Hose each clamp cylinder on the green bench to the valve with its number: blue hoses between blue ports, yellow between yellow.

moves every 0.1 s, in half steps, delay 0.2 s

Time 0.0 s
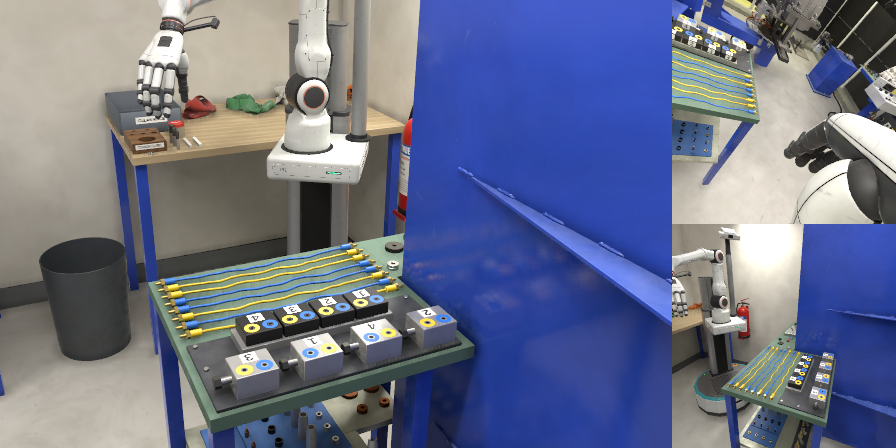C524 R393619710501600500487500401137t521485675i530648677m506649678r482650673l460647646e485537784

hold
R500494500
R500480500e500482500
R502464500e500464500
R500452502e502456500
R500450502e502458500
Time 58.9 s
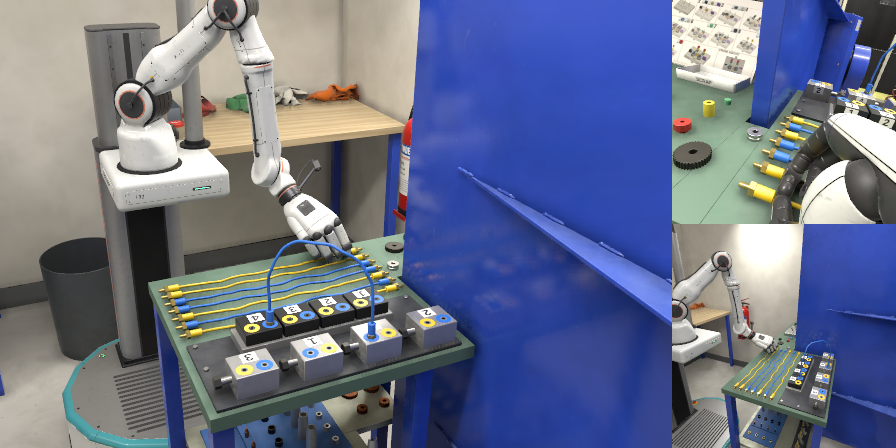C524 R509698639546589505543483411000t526554654i527575658m509561605r486557594l469556584e441548667

R495464502495484497500t502520489i505479486m500499495r500500496l501501496
R493428501492472493500t502522488i505478485m500500495r500500496
R490408497490466490500t501519490i504481487m500500495r500500496l501501496
R492410493489466491500t502522488i505478485m500500495r500500496l501501497
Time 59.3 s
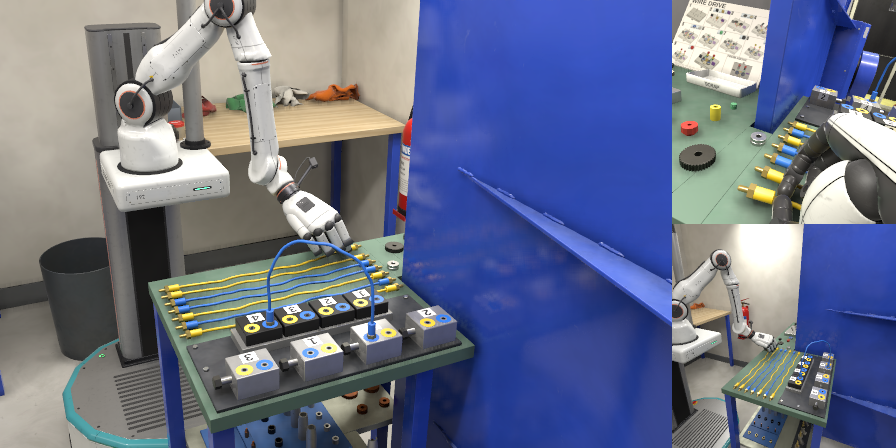C524 R509696639546589506547481414000t526555655i526574657m509562602r486557591l470556582e439546667

R497414489487468490500t502524486i505476483m500500496r500500496l501501497
R499414486485468489500t503525485i506475482m500500496r500501496l500501497
R495414484484468488500t503526484i506475481m500500496r499501496l500501497
R492412482481468489500m500500496r499501496l500501497
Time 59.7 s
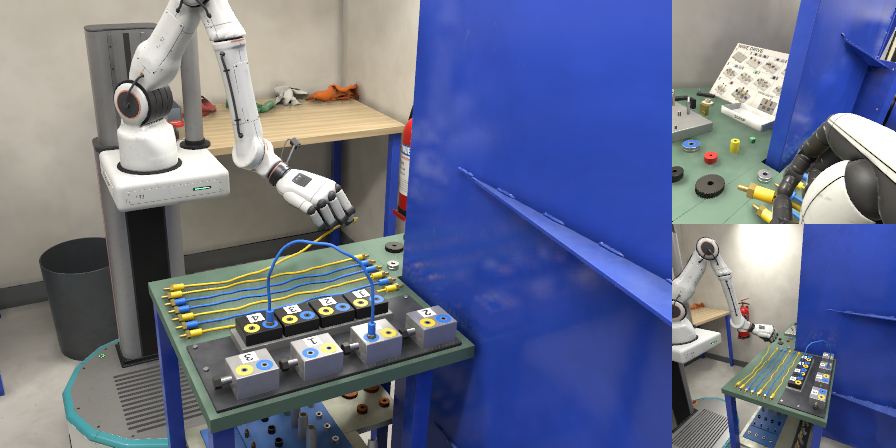C524 R508675638550586510566469432000t526555655i527574658m509561596r486557586l470558577e424535664

R490414481480470491500m500501496r499501496l500501497
R488412480480472491500
R483412481480472491500m500502498r500502498
R477412480477472492500r500502499l500500499
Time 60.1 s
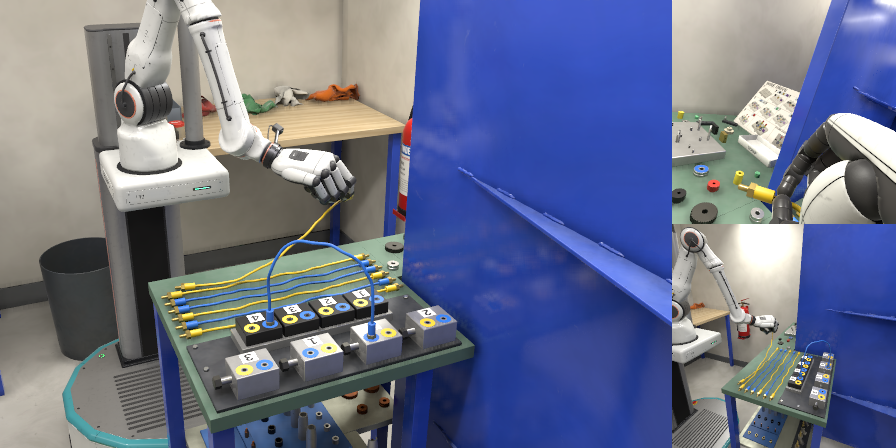C524 R507657634554584509577455454000t526555655i526574658m510562590r486558581l469559573e409528664

R470412481474476492500r500502499
R466412479472478493500
R461414476469480494500r499501499
R455420470468484496500
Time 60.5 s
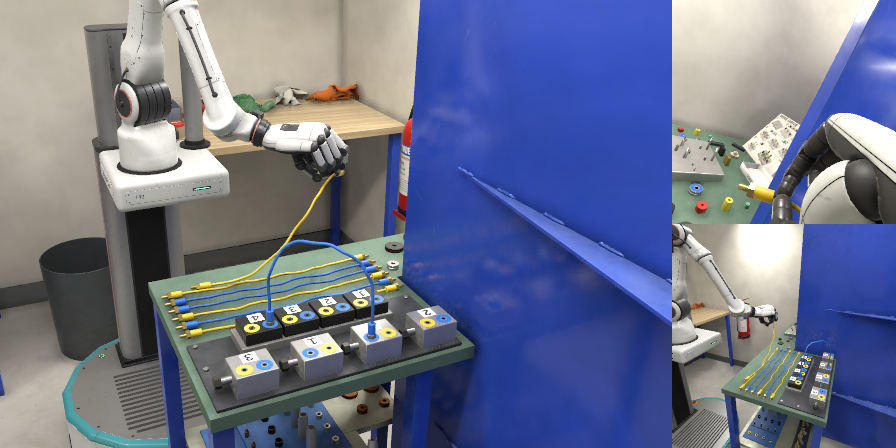C524 R503638630557582504580445478000t526555655i526574658m510564589r486560580l469559572e394522669

R448428462467488497500
R444436448464492498500r500501500
R447454431465498501500
R452474418466500504500
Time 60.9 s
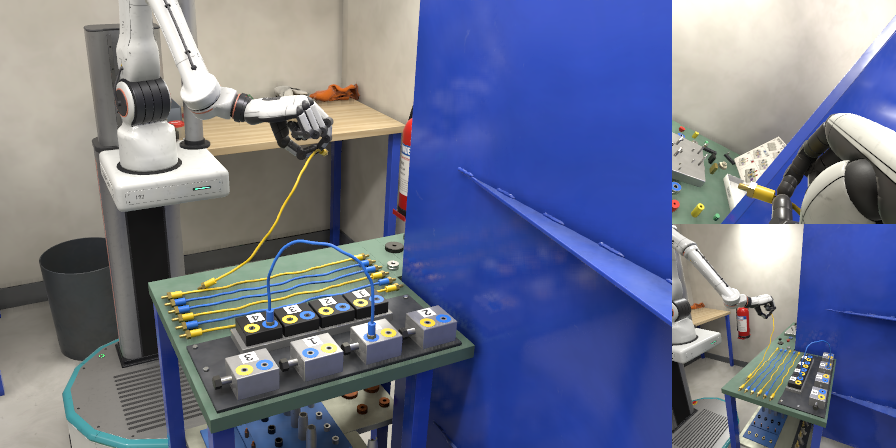C524 R493621622560579490580440502000t526555655i526574658m510564589r485561579l469560572e381520680

R458494407467500506500
R462510405468500507500
R465522402467500509500
R468530406469500510500
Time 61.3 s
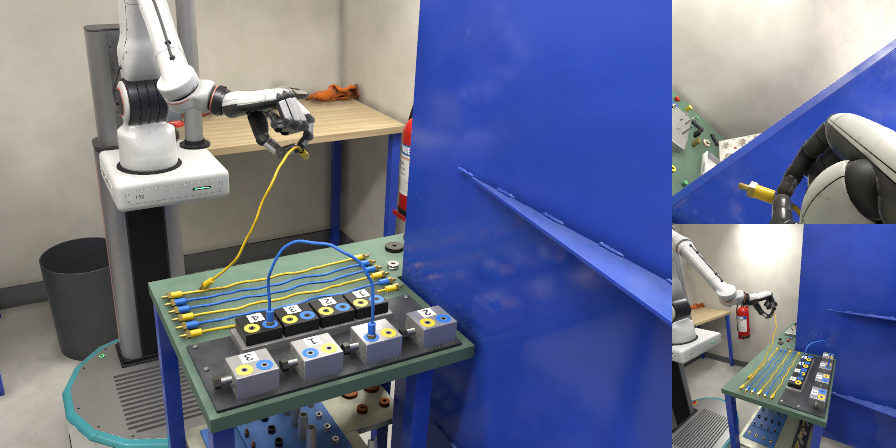C524 R483617603558576471581444518000t526556655i526574658m510564589r486561579l469560572e379520681

R470536407471500511500
R470538410471498511500
R468544411471498511500
R468548415471496511500
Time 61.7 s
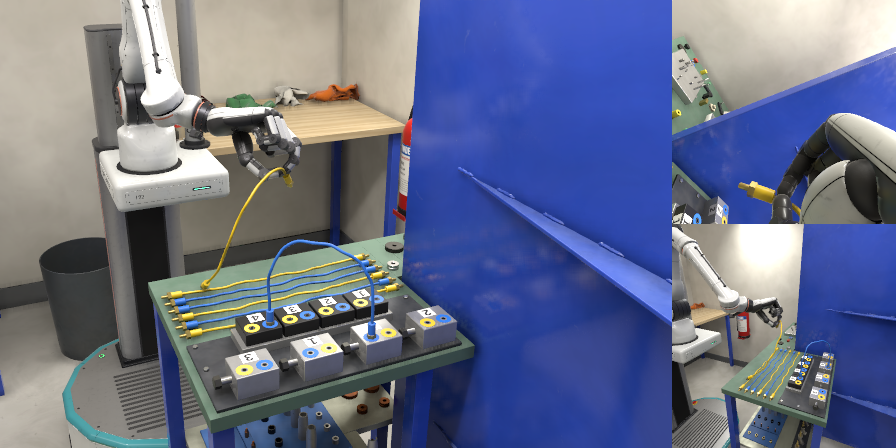C524 R477624582554571455584455530000t526556655i526574658m510564589r486561579l469560572e384521669

R467550417471496511500
R467554417471496511500
R466558421471496511500
R467560424472496509500
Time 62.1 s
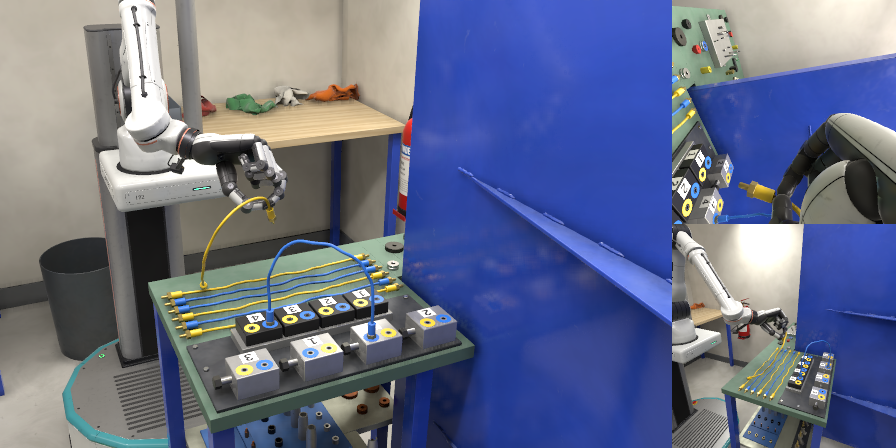C524 R470635562551564443586470542000t526556655i526574658m510564589r486561579l469560572e388526653

R469566425472494509500
R476570429473494512500
R486576435475494511500
R497576443479494509500
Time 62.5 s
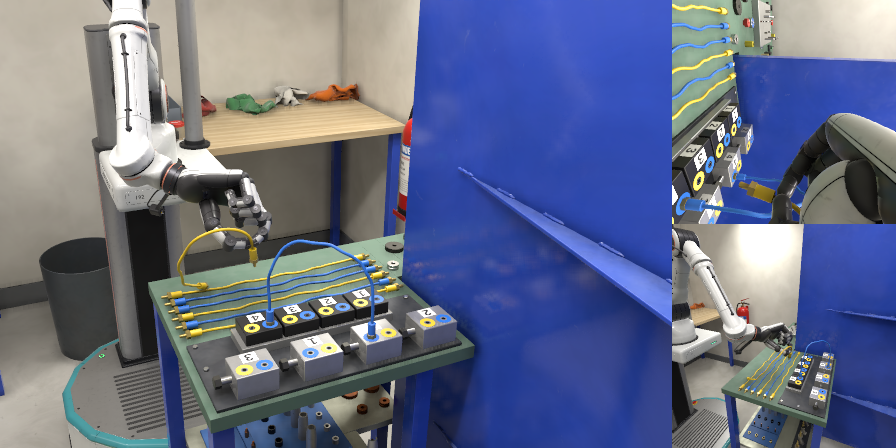C524 R463648545550555433585485551000t526556655i526574658m510564589r486561579l469560572e389534636

R505566459484496507500
R510550474490498506500
R513536485
R512528491497500501500
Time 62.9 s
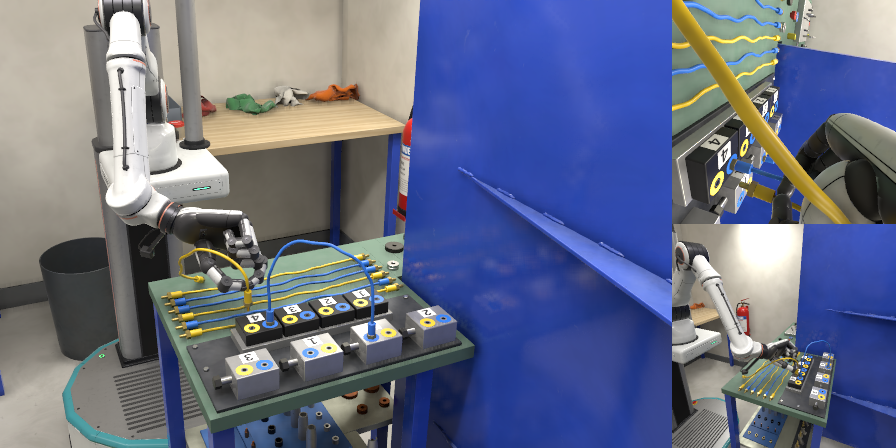C524 R463662534550548428583497556000t526556655i526574658m510564589r486561579l469560572e391546621

R506514497
R502502501
Rt502523486i506477483
Rt501519490i504480487m500501499r500501499
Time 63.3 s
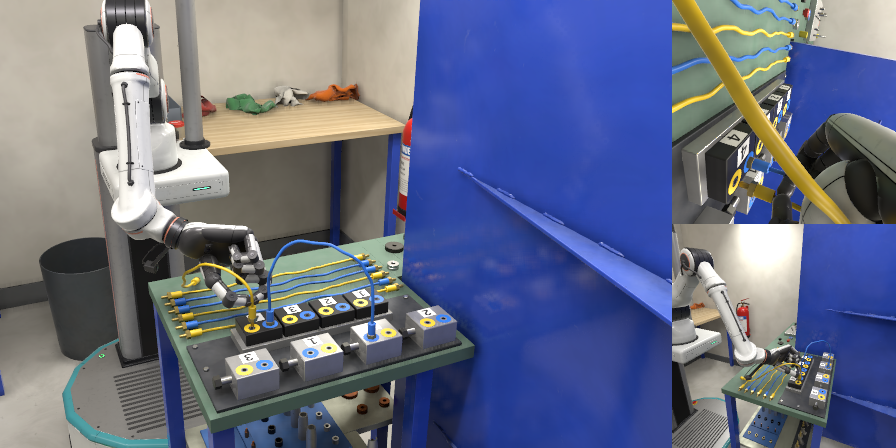C524 R465669531550547427582500557000t526556655i526574658m510564589r486561579l469560572e393551617

Rt500515492i503484490m500501497r500501498l500501499
Rt500512494i503487492m500501498
R501498503i502486491m499500500r500500499
Rl501499501
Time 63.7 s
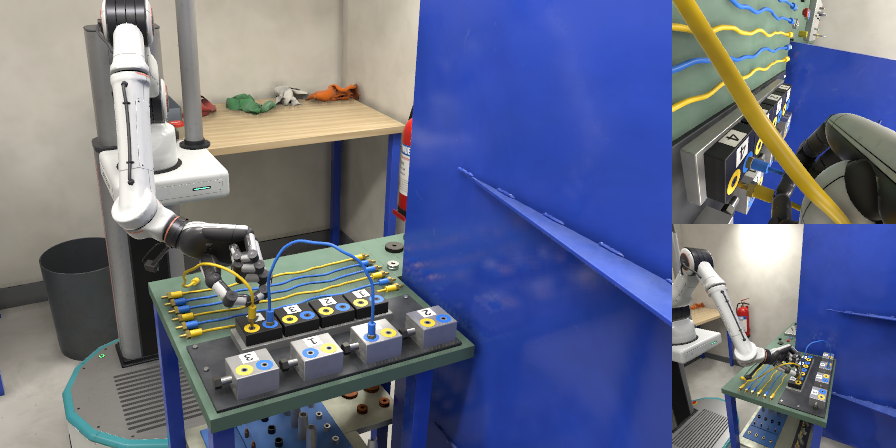C524 R465669531550547427582500557000t527556655i528574658m510565587r486562578l468560571e393551617

Rr500500501
Rm500499501
hold
hold
R500498500
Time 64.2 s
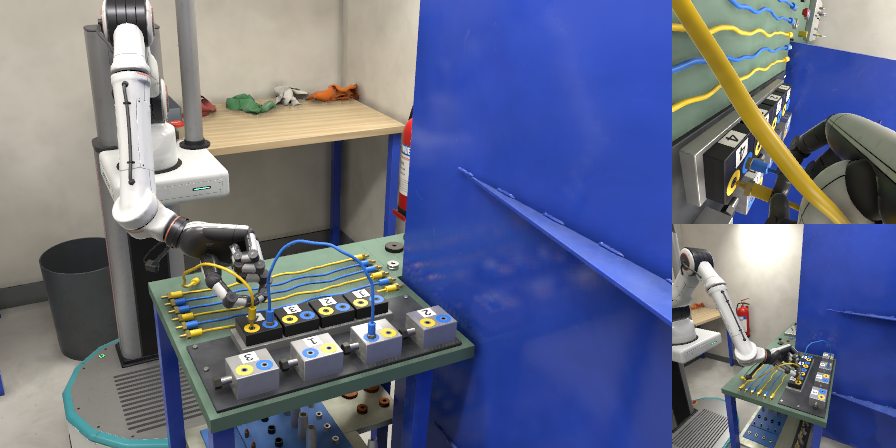C524 R465669531550547427582500557000t529555655i532574658m509565588r486562579l468560572e393551617

R501500498
R500504500
R499508502
R498510503
R495510504
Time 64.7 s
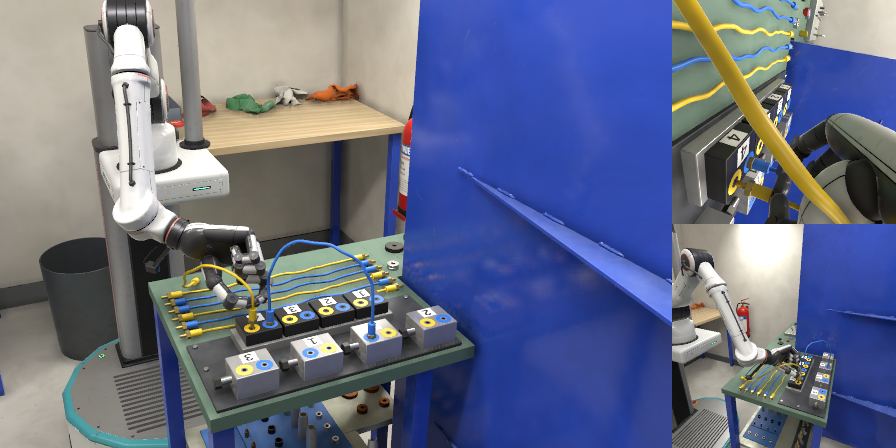C524 R466669531550547427582500557000t530555655i532574658m509564589r486562579l468560572e394552617

R494510506
R494512506t497516492i498484489
R494512506t498518490i499482487
Rt498520488i500480485
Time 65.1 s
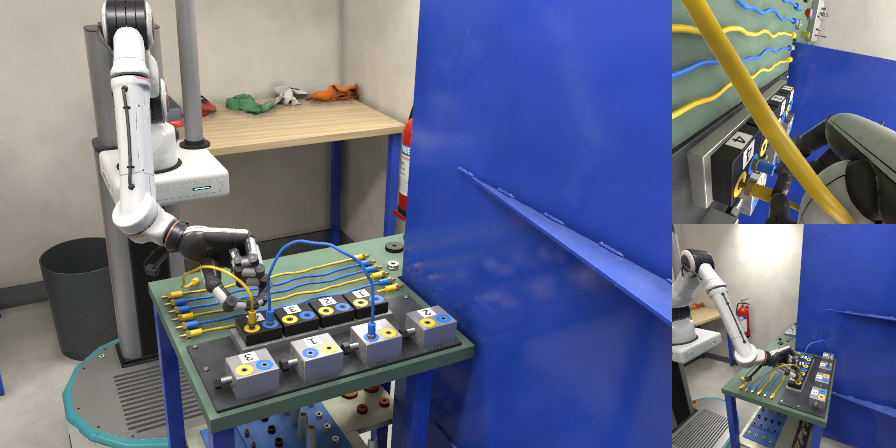C524 R465671531550547427582500557000t529555655i531574658m509564589r486562579l468560572e394553616

Rt501522487i504477483
Rt502525485i506475481
Ri506474481
R501504503
R500512504
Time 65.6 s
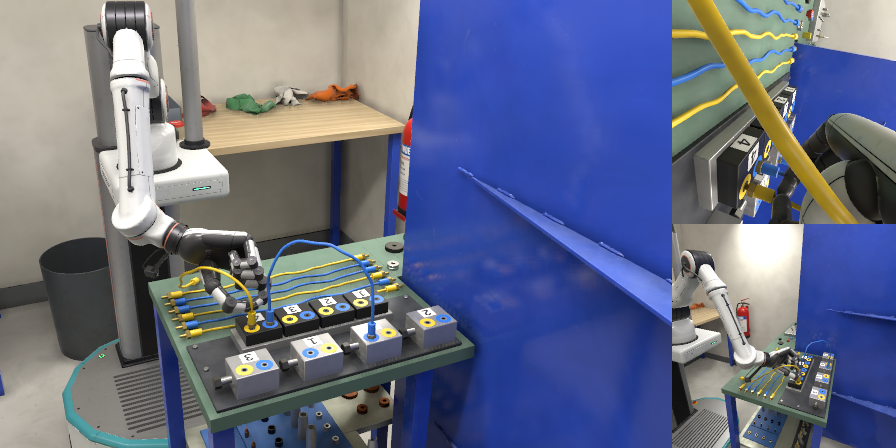C524 R465672531550547427582500557000t526556655i526574658m509564588r486562579l468560572e393553615

R500518504
R499524506t502525485
R500526504
R500528504
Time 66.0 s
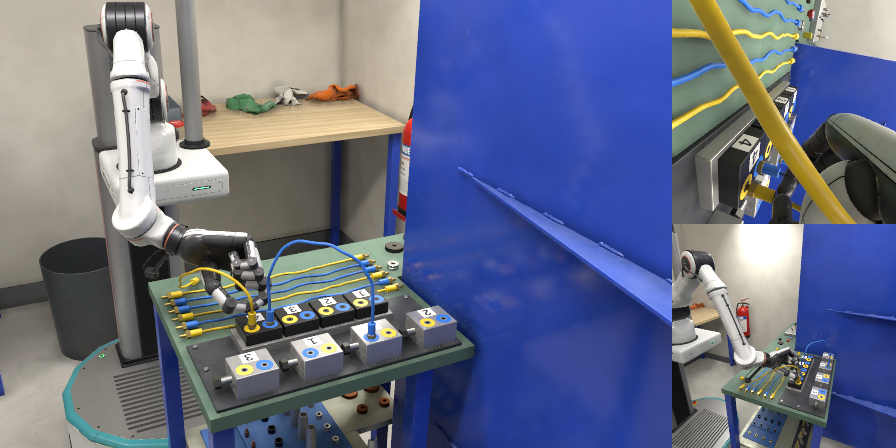C524 R465673531550546427582500557000t526556655i526574658m509564588r486562579l468560572e394554615

R501522503
hold
hold
R501512503
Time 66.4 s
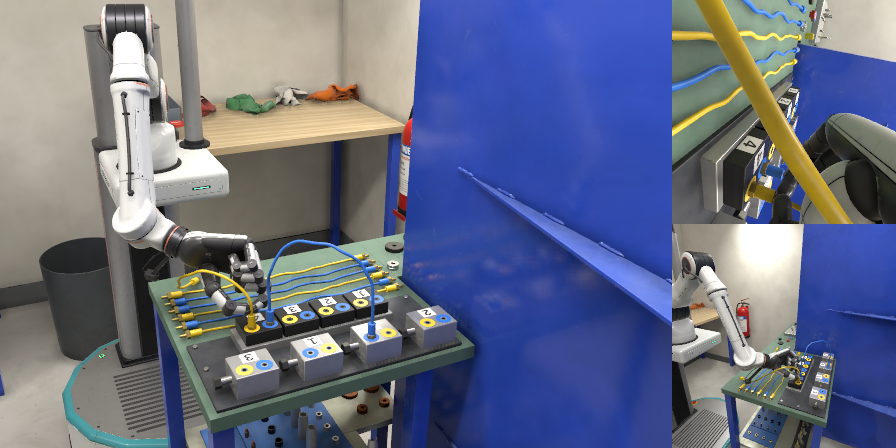C524 R464674532550546427582500557000t526556655i526574658m509564588r486562579l469560572e394555614

R501502503
R501496503
R501492503
hold
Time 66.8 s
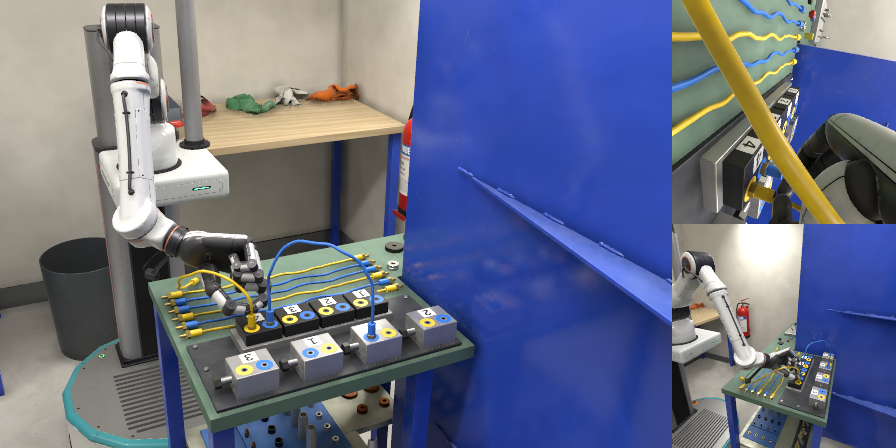C524 R464674532550547427582500557000t526556655i526574658m509564588r486562579l469560572e394554615

hold
hold
R499496502t502522486i505478483m500500502r500499501l501499501
R499498502t500509493i502493491m500501505r500496504l501498505
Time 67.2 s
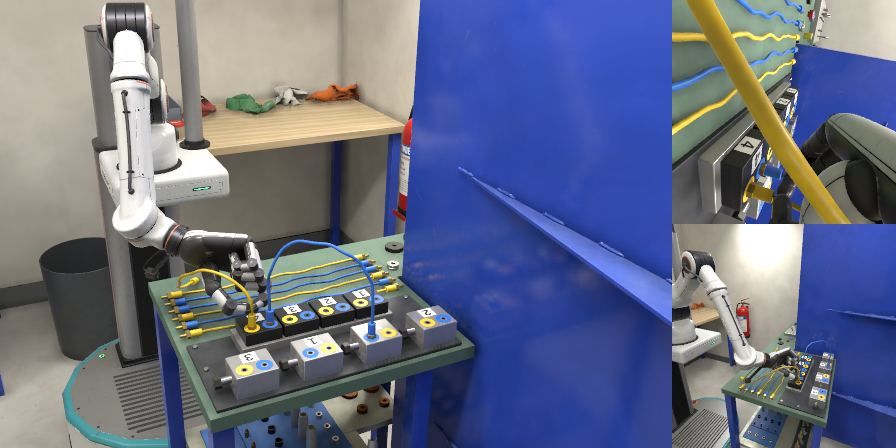C524 R465674532550547427582500557000t526556655i526574658m509564588r486562579l469560572e394554615

Rt498493498i499510497m500500509r500498508l501497509
Rt498487501i498516499m500499509r500498508l501498507
R497496505t498485502i498517501
R494500510t499491501i499509501m500500503r500500503l500500502
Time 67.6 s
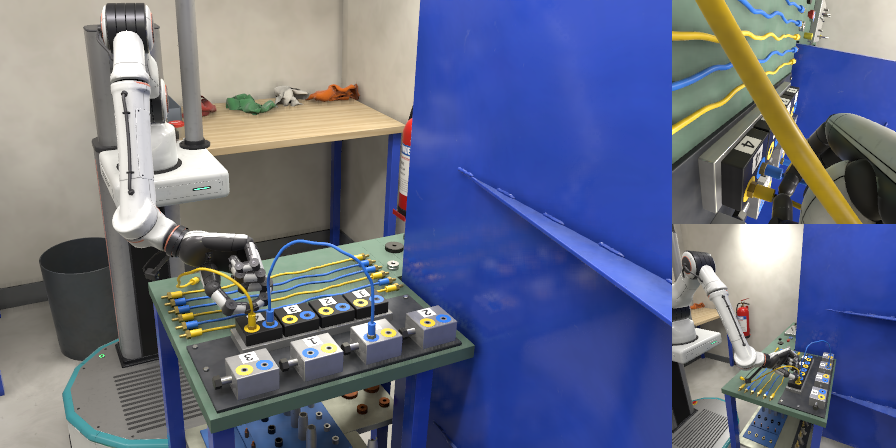C524 R465674532550547427582500557000t526554653i526578654m509564595r486559585l469557579e394554615

R485500522t500498500i500502500m500500503r500500503l500500502
R475500536i500499500m500500503l500500502
R467502562m500500503r500500503l501500502
R465506582m500500503l501500502
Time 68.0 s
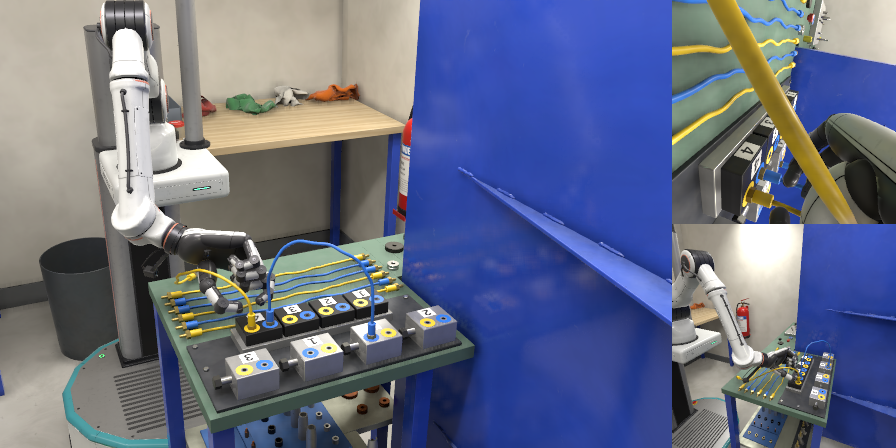C524 R463674535550547427582500557014t524542655i525591656m509563601r486558590l469556582e393553616

R468500594r500499502
R468494594502502501500m500499502l500499501
R459486580512504500500m500499502r500499501
R451484558522504501500
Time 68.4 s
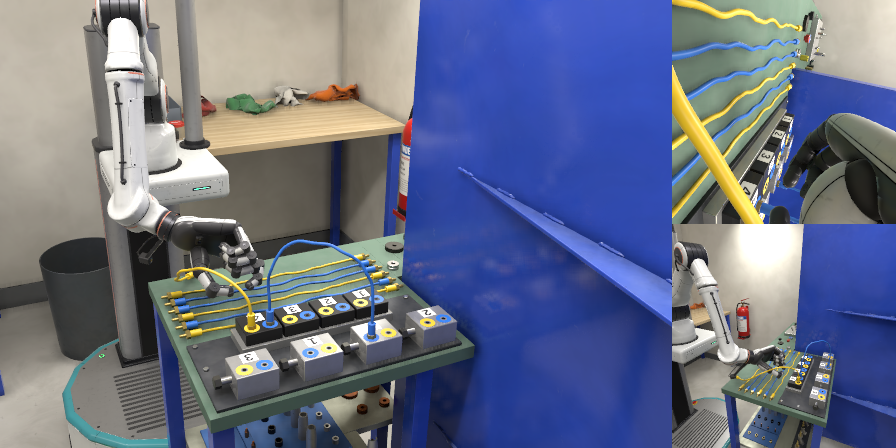C524 R457674550550547427582500557013t524543655i525591656m509563604r486558593l470556584e390547621

R453484538531506502500
R464486528536510502500
R468486523537512503500
R470488524538512505500
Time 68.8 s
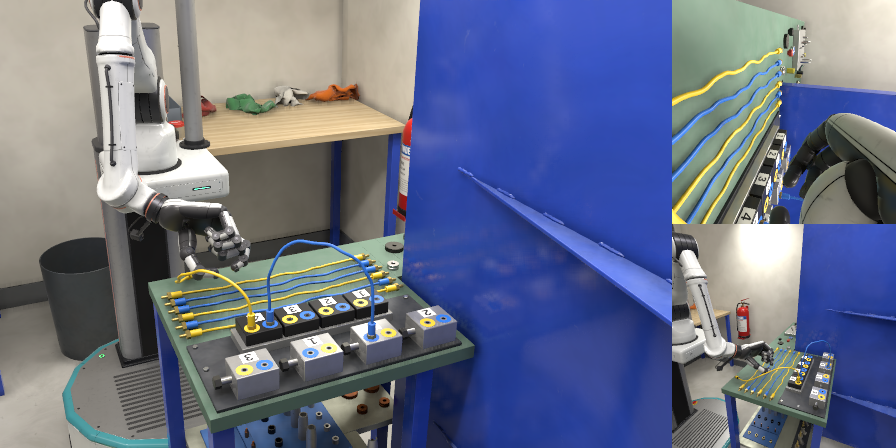C524 R447672564547556432585493553013t525543655i525591656m509561606r486557594l469555585e385539628

R470488524537514507500
R471488523535514508500
R471488523533514507500
R471490523534516510500
